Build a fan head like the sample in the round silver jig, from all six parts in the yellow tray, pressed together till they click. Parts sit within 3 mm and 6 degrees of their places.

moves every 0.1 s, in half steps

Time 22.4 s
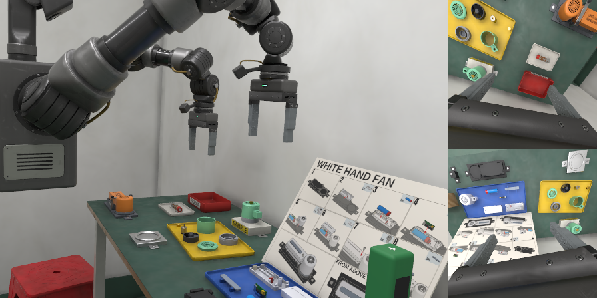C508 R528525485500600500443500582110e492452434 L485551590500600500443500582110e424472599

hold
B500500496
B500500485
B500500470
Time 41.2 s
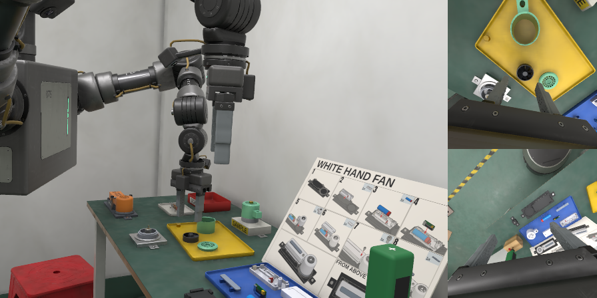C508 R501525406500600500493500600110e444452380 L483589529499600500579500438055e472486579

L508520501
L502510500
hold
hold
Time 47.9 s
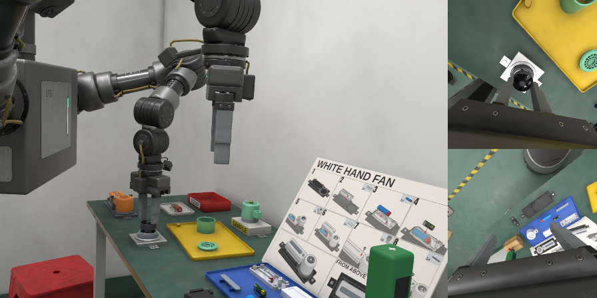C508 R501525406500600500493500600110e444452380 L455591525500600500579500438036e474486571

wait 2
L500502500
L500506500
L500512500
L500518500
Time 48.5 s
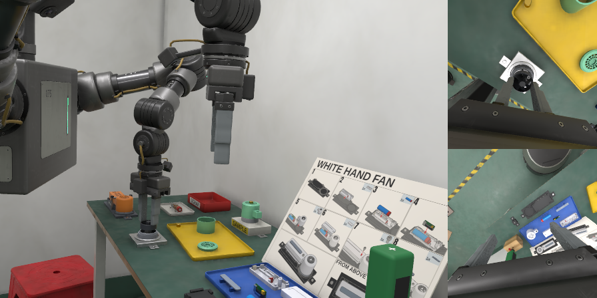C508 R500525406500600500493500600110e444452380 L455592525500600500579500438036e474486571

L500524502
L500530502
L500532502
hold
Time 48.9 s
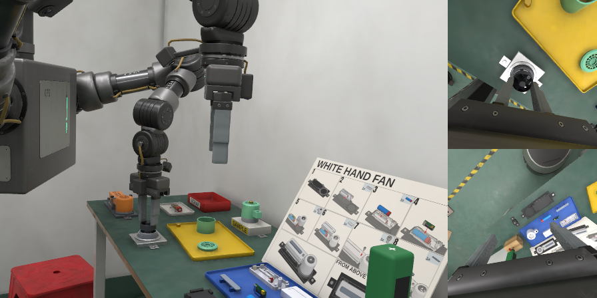C508 R500525405500600500493500600110e444452380 L455592525501600500579500438036e474487571

L504502501
L504502501500500500500
hold
hold
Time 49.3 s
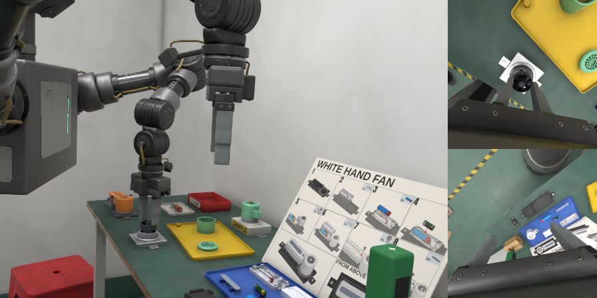C508 R501526406500600500493500600110e444452380 L455592525500600500579500438036e474487571

hold
L500496500
L502488502500500500529
L514474510
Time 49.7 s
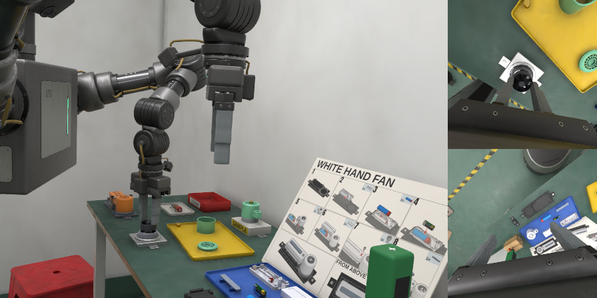C508 R501525406500600500493500600110e444452380 L455591525500600500579500438036e474486571

L530464521
L555468537
L576482550
L588494560e483498574
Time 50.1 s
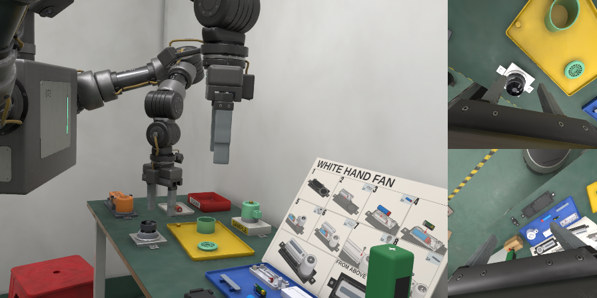C508 R500525405500600500493500600110e444452380 L464586531500600500579500438065e471482582

L592498561e483500564
L592500561e485504553
L590502559e487506543
L583506556e492510534
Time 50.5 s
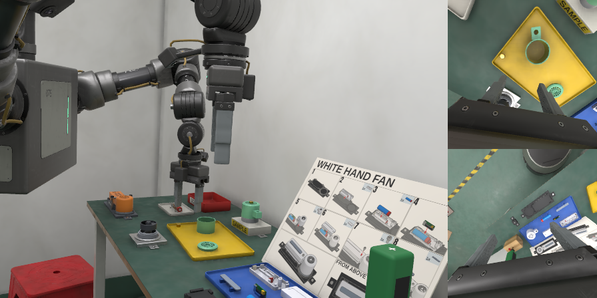C508 R501525406500600500493500600110e444452380 L482586543500600500579500438065e468483593

L572512550e496512523
L553518535
L534522522
L516516509
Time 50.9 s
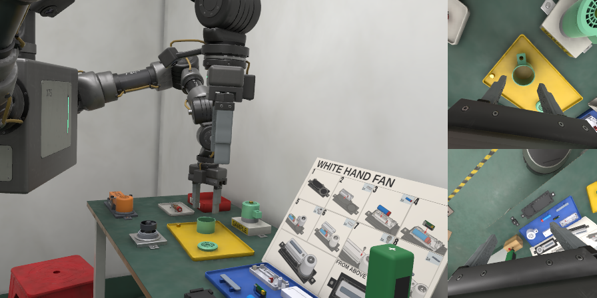C508 R501525406500600500493500600110e444451380 L493589550500600500579500438065e467485596

hold
hold
hold
L500514500
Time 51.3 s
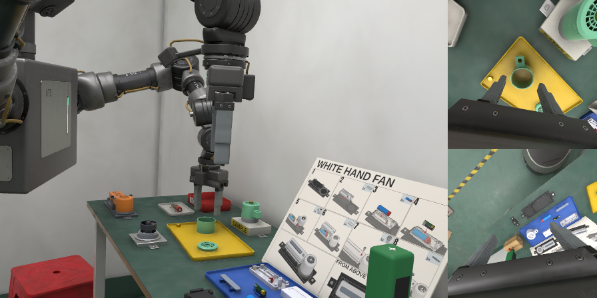C508 R501525406500600500493500600110e444451380 L494590551500600500579500438065e468486596

L502530500
L500544500
L500542500
L500534502
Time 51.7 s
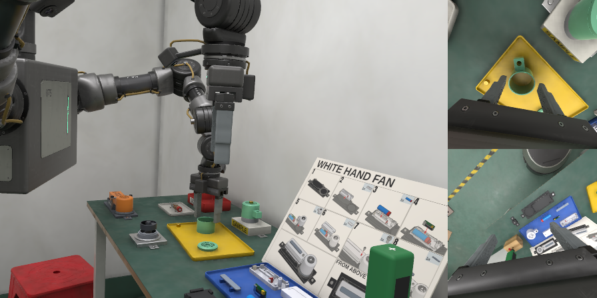C508 R501525406500600500493500600110e444451380 L494596551500600500579500438065e469491595

L500524500
L500512500
hold
hold
L500500500500500500478
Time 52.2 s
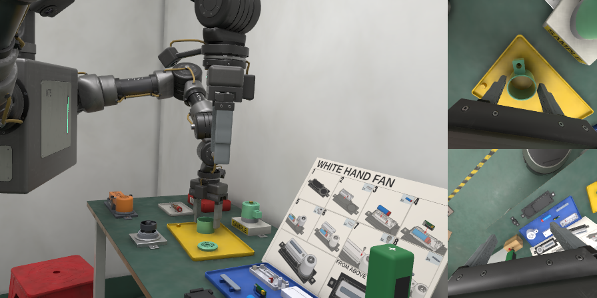C508 R501525406500600500493500600110e444451380 L494599551500600500579500438065e470494595

hold
hold
hold
hold
hold
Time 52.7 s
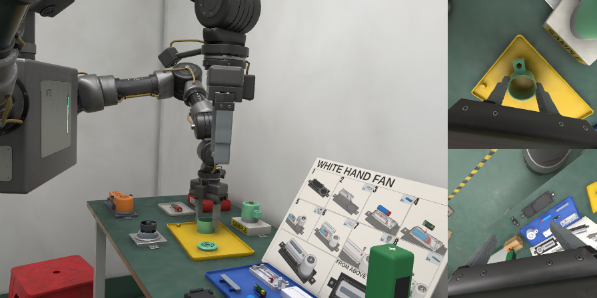C508 R501525406500600500493500600110e444451380 L494600551500600500579500438054e470494595

L498486500
L498470500500504500500
L498452500500528500500e488456502
L495444497500554500500e487446494
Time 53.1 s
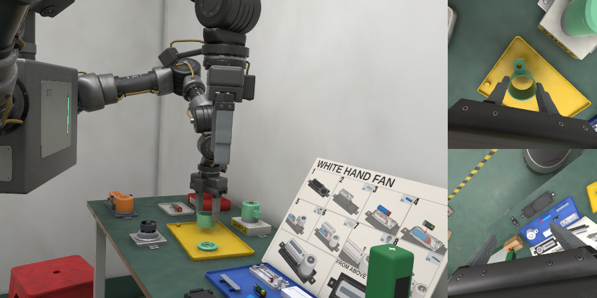C508 R501525406500600500493500600110e444452380 L494594551500600500572500430054e469490595

L488440492500570500500e485442495
L481444487500574500500e486458502
L473452483500576502500e489472506
L464462478500576502500
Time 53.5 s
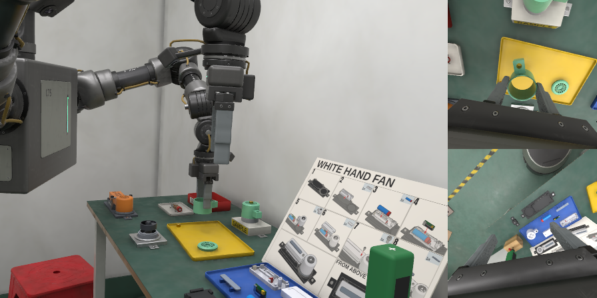C508 R501525405500600500493500600110e444451380 L491584549501600500536500407054e466481595

L456474471500574502500
L452484468500576500500
L447494465500574500500
L447498465500576500500
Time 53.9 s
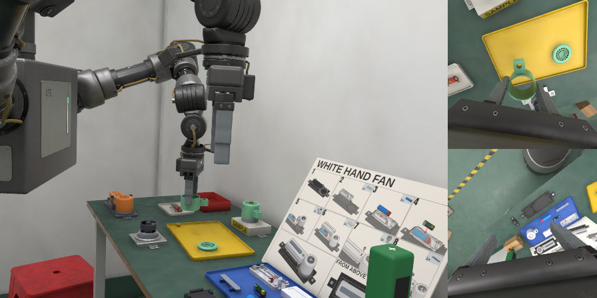C508 R501525405500600500493500600110e444451380 L480581542500600500481500402054e466478593

L447500467500574500500e503484473
L447500467498574502500e503486469
L447500467500574502500
L447500465500576500500
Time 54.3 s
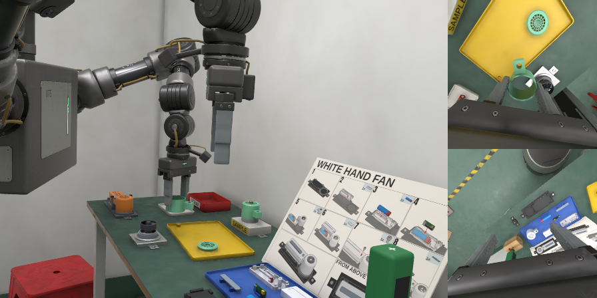C508 R501525406500600500493500600110e444452380 L471581536500600500436500423054e467475587

R500500500 L447500465500576500500
L447502465498574500500
L447504467500574502500e508496456
L448508469500572502500e510498452
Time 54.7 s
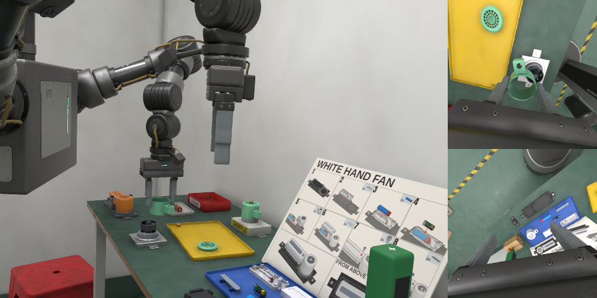C508 R501525406500600500493500600110e444452380 L462581530500600500409500458054e468474579

L456512471500558500500e510504454
L466516478498540500500e510514464
L479514487500520500500
hold
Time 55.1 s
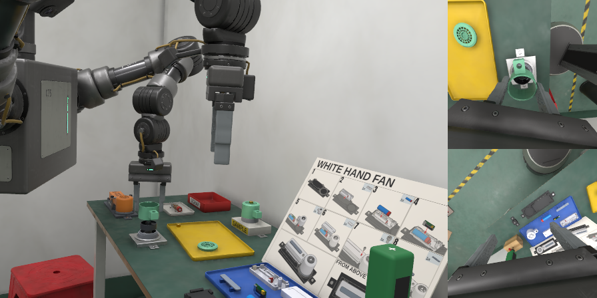C508 R501526405500600500493500600110e444452380 L455584525500600500401500487054e470476571

L500502500500500500500
hold
hold
L500504500
L502510498
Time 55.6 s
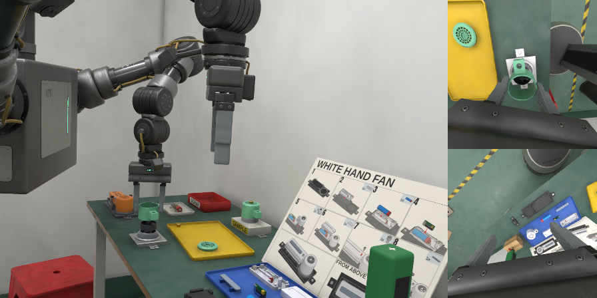C508 R501526406500600500493500600110e444452380 L455584525500600500401500487054e470476571

L502522498
L500530500
L498534500
L500532500
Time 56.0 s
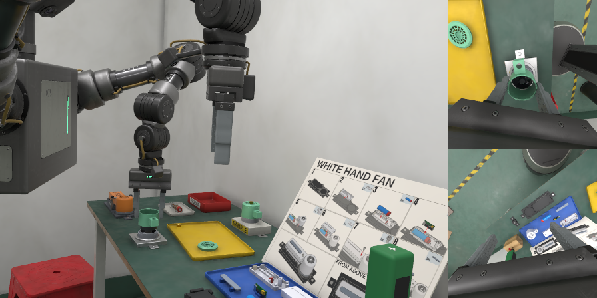C508 R501526405500600500493500600110e444452380 L455588525500600500401500487054e472481570

L500526500
L500520500
L500514500
L500512500
